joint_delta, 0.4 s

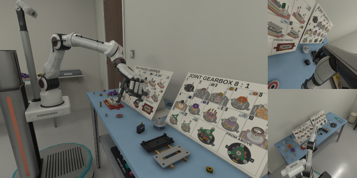R joints 54 29 74 -32 48 -9, 453 -637 131, -24 -15 -96, 60 -80 -2, 66, tips 22 -6 178, 23 100 161, 8 62 105, -14 57 93, -30 56 84. Torso joints 417. Base. Camera 160 -1260 387, 43 86 -26, 89 -45 -1

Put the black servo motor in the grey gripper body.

R505662298361597617487t500512499i501495496m501500500r500501500l500500501
